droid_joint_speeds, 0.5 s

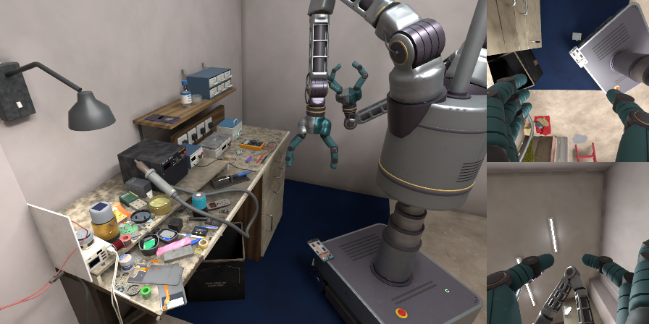R joints 43 108 44 69 66 113 1, 686 -114 1195, 14 16 98, 63 75 -21, 58, tips 0 -44 218, 37 159 211, 0 42 221, -37 165 206. L joints -7 58 -40 140 -43 -18 75, 327 331 837, -5 1 -100, -65 -76 3, 177, tips 0 104 232, 37 -101 235, 0 -101 235, -37 -102 235. Torso joints 241. Camera -702 1115 1503, 81 -34 -47, -39 -92 -1

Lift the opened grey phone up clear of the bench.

[0.00, 0.00, 0.00, 0.00, 0.00, 0.00, 0.00, 0.71, 0.000, 0.000, 0.000, 0.000, 0.000, 0.000, 0.000, 0.000, 0.000, 0.000, 0.000, 0.000, -0.03, 0.60, 0.08, -0.10, 0.37, -0.47, -0.75, 0.12, 0.000, 0.000, 0.000, 0.000, 0.000, 0.000, 0.000, 0.000, 0.000, 0.000, 0.000, 0.000, -0.001]
